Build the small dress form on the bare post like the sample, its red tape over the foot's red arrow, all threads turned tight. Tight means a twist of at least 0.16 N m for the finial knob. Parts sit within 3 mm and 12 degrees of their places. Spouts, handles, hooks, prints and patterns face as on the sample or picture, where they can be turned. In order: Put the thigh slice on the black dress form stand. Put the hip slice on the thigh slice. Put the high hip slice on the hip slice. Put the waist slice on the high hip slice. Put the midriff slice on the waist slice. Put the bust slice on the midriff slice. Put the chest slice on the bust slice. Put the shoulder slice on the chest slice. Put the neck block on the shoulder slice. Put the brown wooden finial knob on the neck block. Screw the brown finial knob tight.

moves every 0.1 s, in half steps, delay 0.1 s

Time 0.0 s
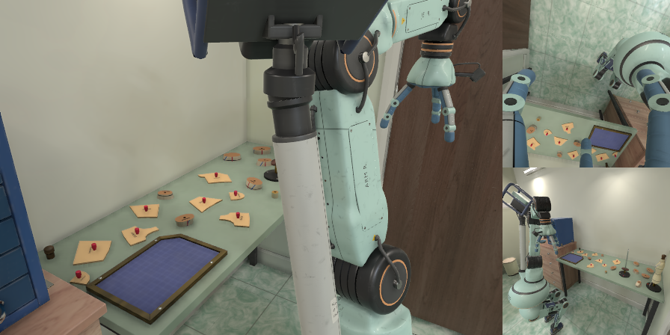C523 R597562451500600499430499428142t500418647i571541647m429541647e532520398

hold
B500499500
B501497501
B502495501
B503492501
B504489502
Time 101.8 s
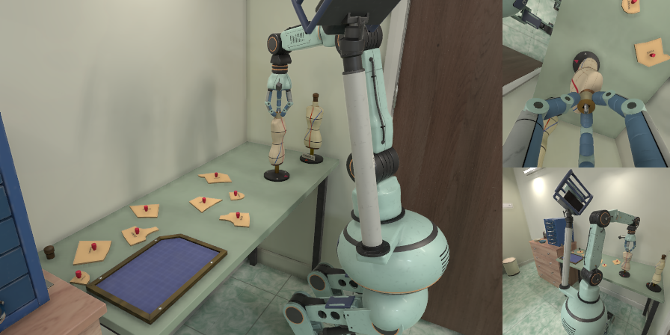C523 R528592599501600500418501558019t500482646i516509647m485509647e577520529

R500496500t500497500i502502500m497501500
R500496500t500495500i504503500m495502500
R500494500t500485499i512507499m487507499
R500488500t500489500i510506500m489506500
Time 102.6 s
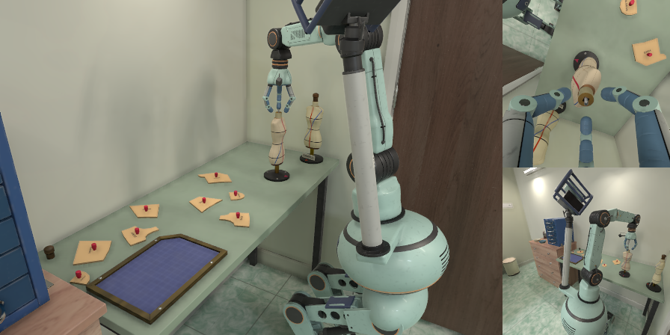C523 R528587599501600500418501558048t500468647i527516647m472516647e577520528

R500486500
hold
hold
hold
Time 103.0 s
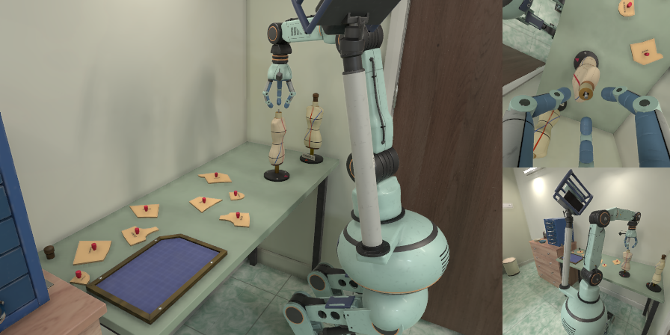C523 R528584599501600500418501558049t500468647i528516647m472516647e577520528

R500498500
R501486498e503486499
R503472499e504470500
R502460501e506458501
R500452500e504456502
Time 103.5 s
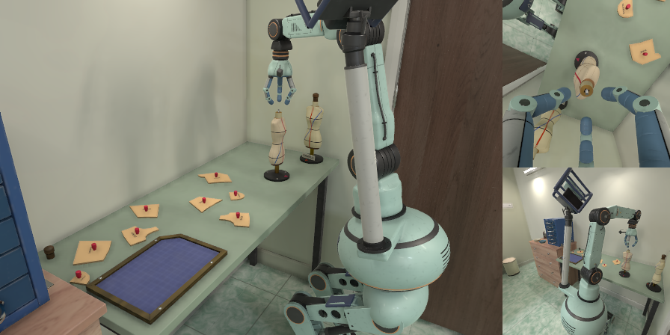C523 R529579599501600500418501558049t500468647i528516647m472516647e578517528

R498450499e504456502
R500454500e504458502
R499458502e504460502
R499460502e502460501
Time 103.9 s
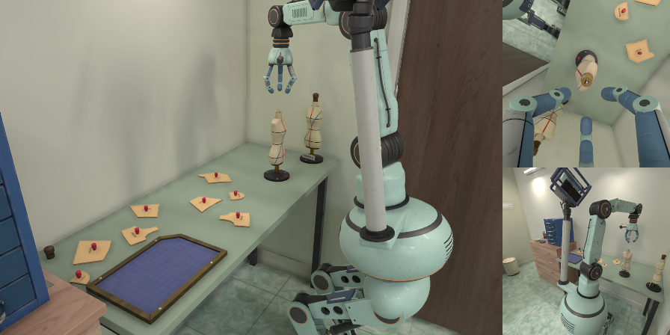C523 R529567599501600500418501558049t500468647i528516647m472516647e579505529

R498462499e502460501
R498462499e502460501
R499460502e502460501
R499460502e502460501
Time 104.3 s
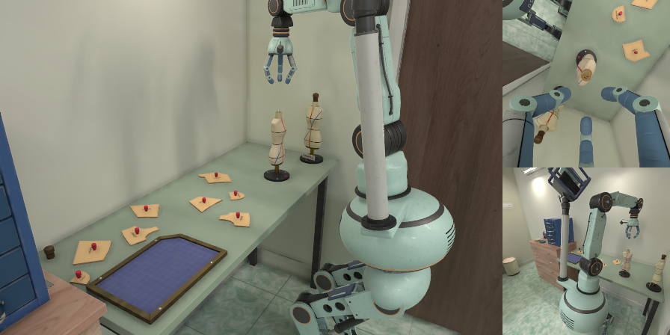C523 R528560599501600500418501558049t500468647i528516647m472516647e579499529

R500460500e502460501
R500460500e503460499
R500466500e500460500
R500476500e500462500
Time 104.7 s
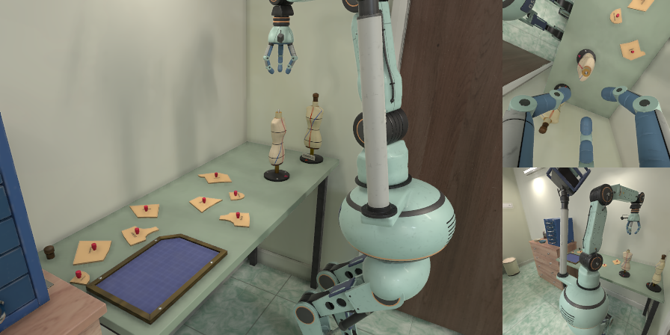C523 R528550599501600500418501558049t500468647i528516647m472516647e579488530

R500488500e500478500
hold
hold
hold
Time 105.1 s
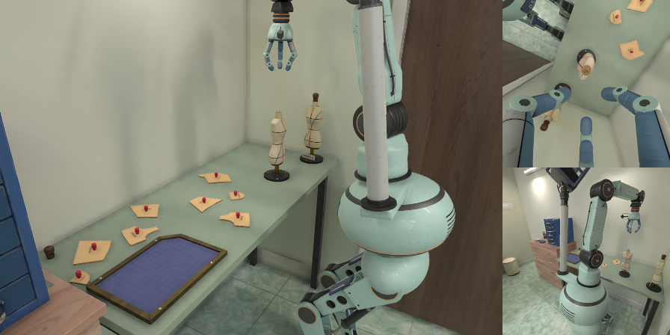C523 R528549599501600499418501558049t500468647i528516647m472516647e579485530

hold
hold
B500502500
B500505500
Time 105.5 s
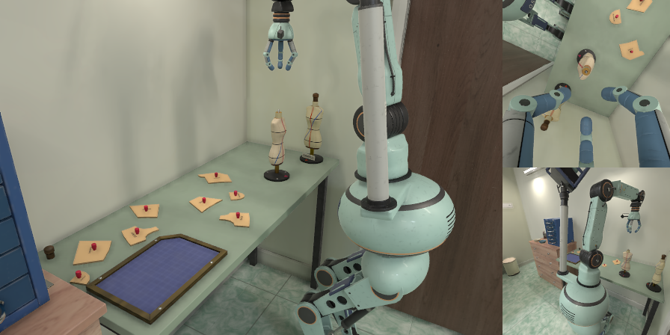C523 R528549599501600499418501558049t500468647i528516647m472516647e579485529

B499508500
B499512500
B499516500
B499519500
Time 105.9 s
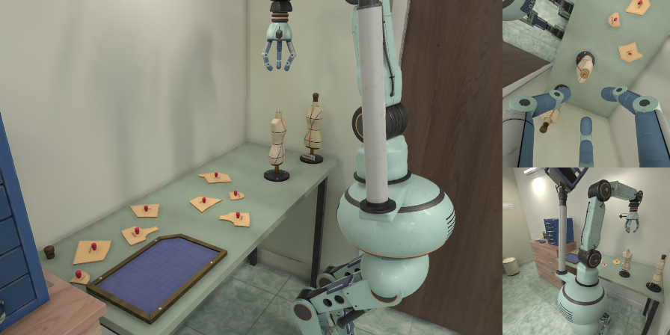C523 R526549596501600499418501558049t500468647i528516647m472516647e577485527

B499522500
B499525500
B498528500
B498531501
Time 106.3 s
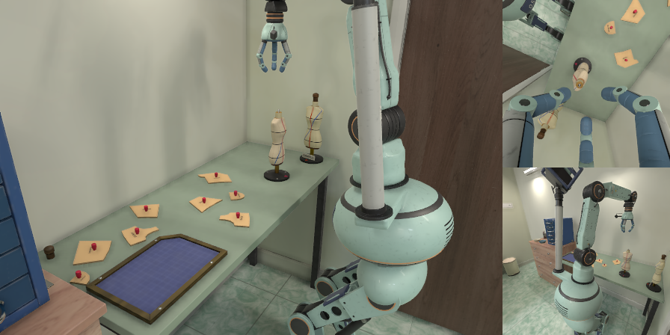C523 R521549587501600499418501558049t500468647i528516647m472516647e572485519

B498533501
B498534500
B498535500
B498537500
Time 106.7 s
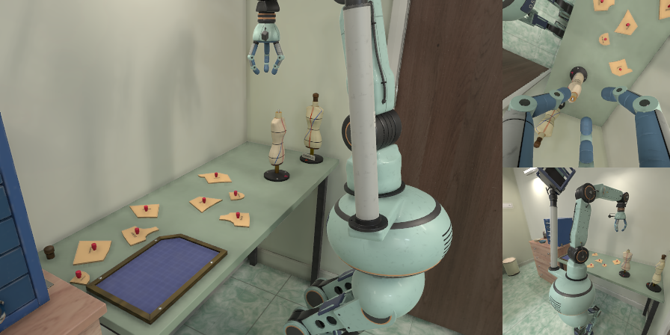C523 R513549573501600499418501558049t500468647i528516647m472516647e563485503

B498538500
B498539500
B498539501
B498539501
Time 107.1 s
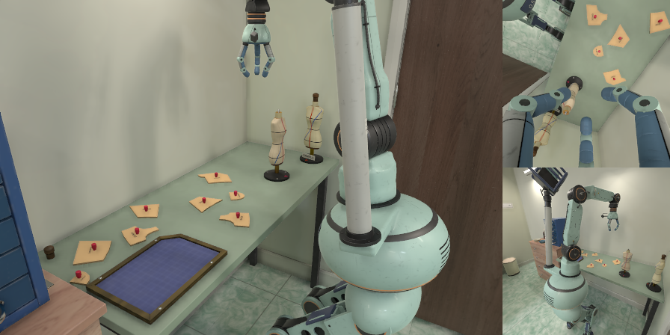C523 R505549560501600500418501557049t500468647i528516647m472516647e557485493

B498537500
B497537500
B497536500
B498534500
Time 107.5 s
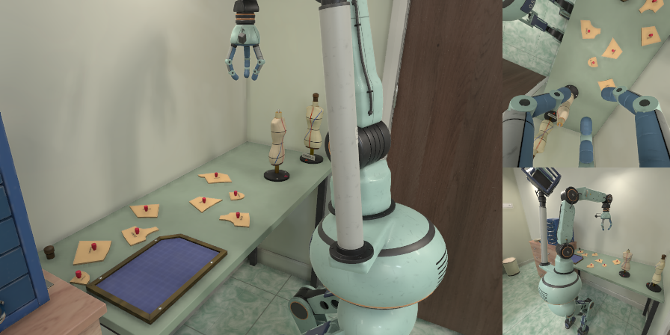C523 R496549546501600500418501557049t500468647i528516647m472516647e548485478

B499532500
B499530500
B498527500
B498524500
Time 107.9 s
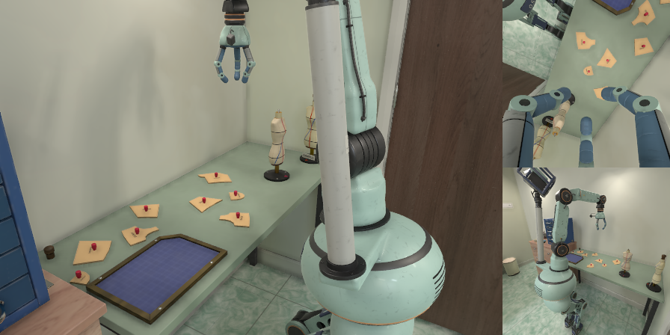C523 R488549533501600500418501557049t500468647i528516647m472516647e539485464

B499521501
B499518501
B499514500
B499510500
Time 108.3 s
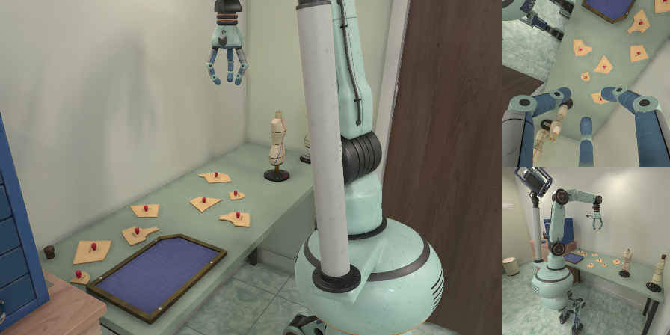C523 R484549527501600500418501557049t500468647i528516647m472516647e536485458

B500507500
hold
hold
hold
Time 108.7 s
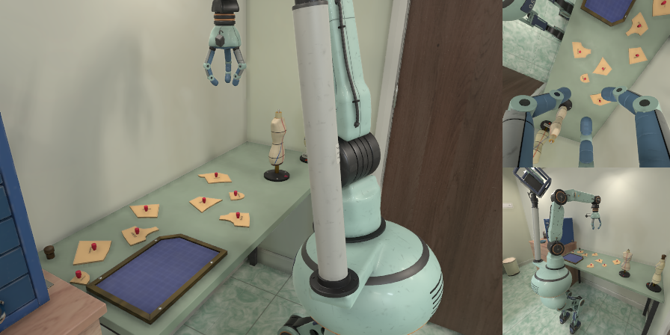C523 R483549525501600500418501557049t500468647i528516647m472516647e534485455

hold
hold
hold
hold
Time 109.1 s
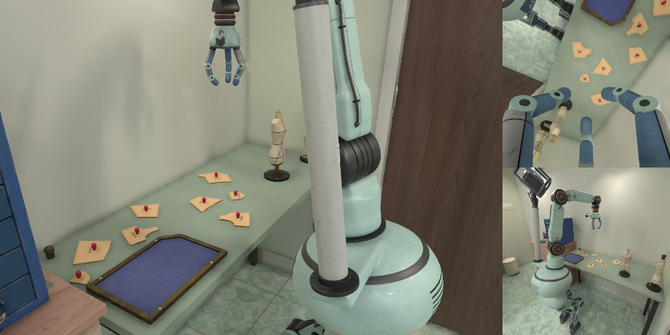C523 R483549525501600500418501557049t500468647i528516647m472516647e534485455

R482500492t500499500
R461502480
R434510466501492498500
R413522455501484498500
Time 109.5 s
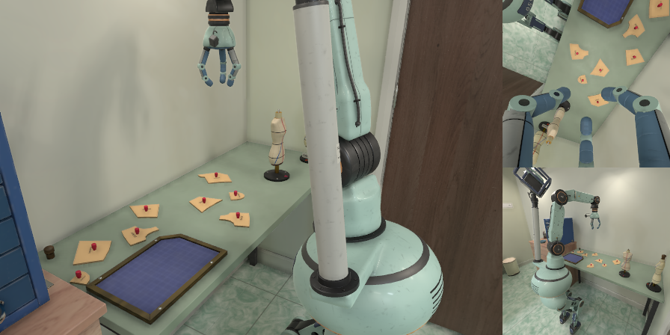C523 R477549522501600500418501557049t500467647i528516647m472516647e533485456

R402540450502474496500
R398556449503462495500
R396568448504454495500
R400570450504450495500
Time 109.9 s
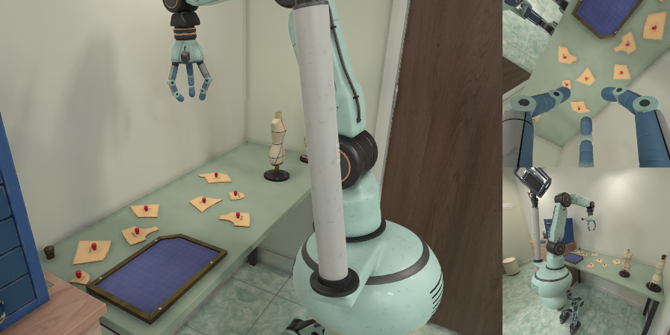C523 R456559511505600503407504536049t500467647i528516647m472516647e525488460

R401572448506446496500
R403574449509444495500
R403576449509440495500
R404576449508438497500
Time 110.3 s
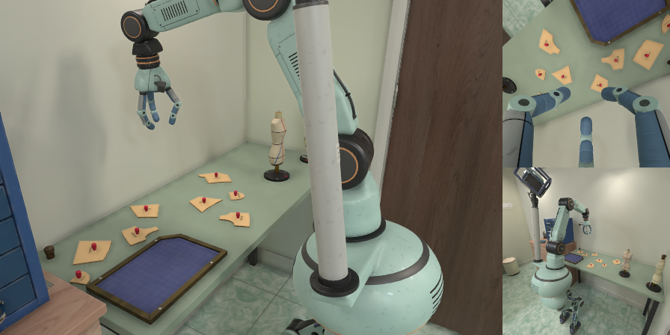C523 R435575500508599511400508496049t500467647i528516647m472516647e511494462

R404578449510436498500
R404578449511436501500
R404576449511436501500
R405576452510436502500
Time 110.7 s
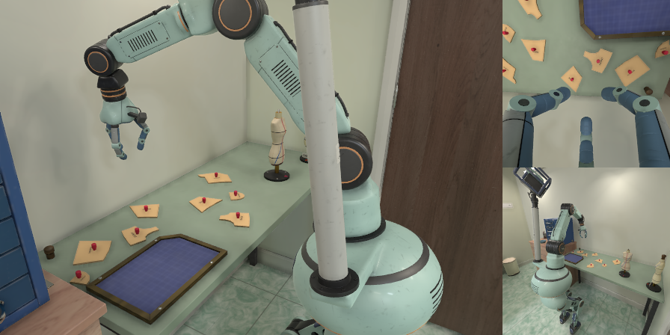C523 R414591490502598520413512452049t500467647i528516647m472516647e495503460

R404578451511436505500
R405576452511438505500
R407578453510440507500
R406578455508442506500
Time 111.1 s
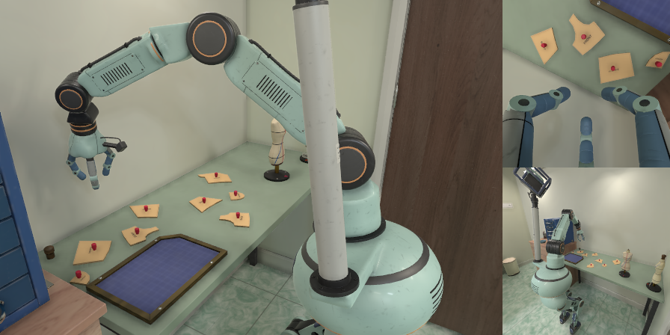C523 R392608479490596526444516418049t500467647i528516647m472516647e481516455

R406580455507444508500
R408582456507448508500
R419582461505454509500
R429582467503462508500
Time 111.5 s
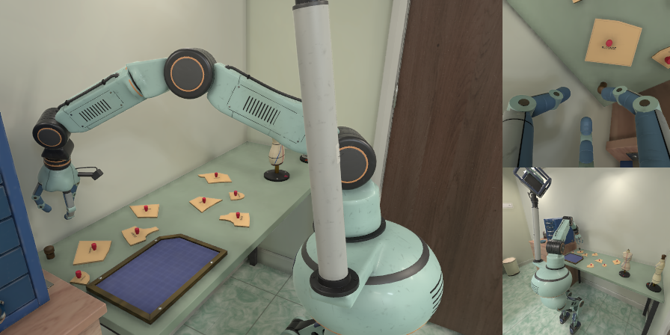C523 R372626468477594524480519404049t500467647i528516647m472516647e469532451

R450576479504472506500
R471566491502480505500
R487550499
R497532503
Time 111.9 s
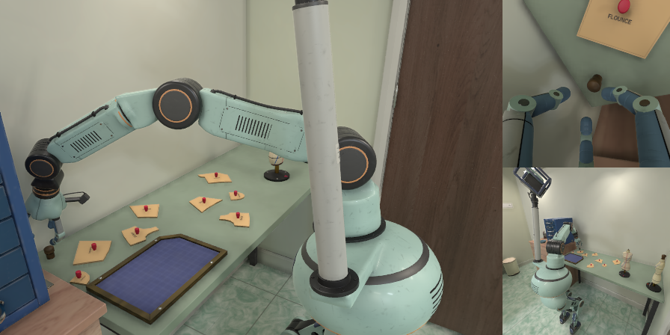C523 R363641464469593520498520402049t500467647i528516647m472516647e462548449

R501516503
hold
R500500500500498500500
R500500500
